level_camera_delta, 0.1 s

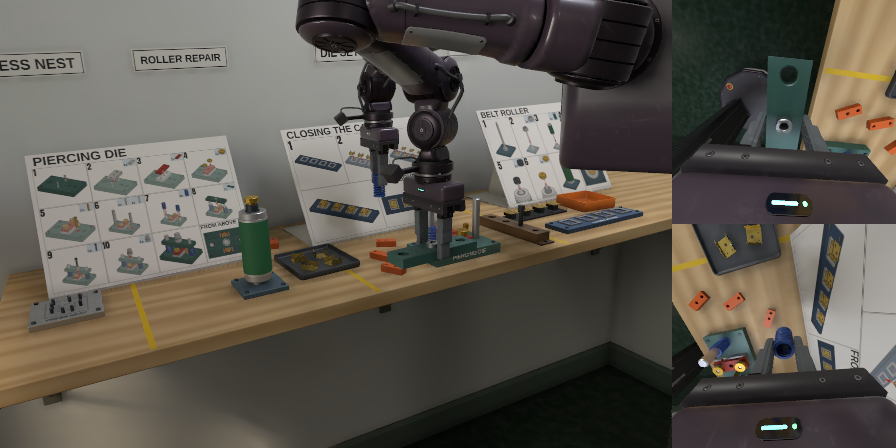R 88 247 1219, -1 100 0, -33 0 94, 27. L 154 306 887, 0 100 0, -47 0 88, 48. Base. Camera 399, -1 28 96, 100 5 0

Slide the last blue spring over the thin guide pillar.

R500500500500500500473 L499497500500500500490 B483470500
